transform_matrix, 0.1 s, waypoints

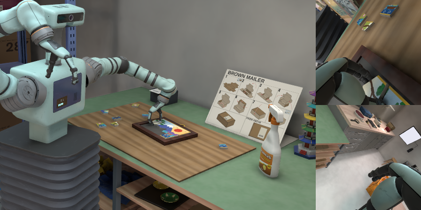R 363 -391 536, 0 0 -100, 100 0 0, 81, tips 13 -10 103, 18 89 104, 3 90 105. L 200 616 40, 11 13 -99, 56 81 17, 39, tips 12 -12 105, 18 -61 105, 3 -65 106. Base. Camera 1137 -1366 874, -40 86 -32, 90 44 5
right matrix: 0.002 1.000 0.003 0.363 1.000 -0.001 -0.002 -0.391 -0.002 0.003 -1.000 0.536; gripper: 0.081; thumb: 0.013 -0.010 0.103; index: 0.018 0.089 0.104; middle: 0.003 0.090 0.105
left matrix: -0.818 0.564 0.112 0.200 0.575 0.808 0.131 0.616 -0.016 0.172 -0.985 0.040; gripper: 0.039; thumb: 0.012 -0.012 0.105; index: 0.018 -0.061 0.105; middle: 0.003 -0.065 0.106
base: 0.000 0.000 0.000

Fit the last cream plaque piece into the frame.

right matrix: 0.001 1.000 0.001 0.364 1.000 -0.001 0.000 -0.391 0.000 0.001 -1.000 0.535
left matrix: -0.818 0.564 0.112 0.200 0.575 0.808 0.132 0.616 -0.016 0.172 -0.985 0.040; gripper: 0.040; thumb: 0.012 -0.011 0.105; index: 0.018 -0.063 0.105; middle: 0.003 -0.066 0.106
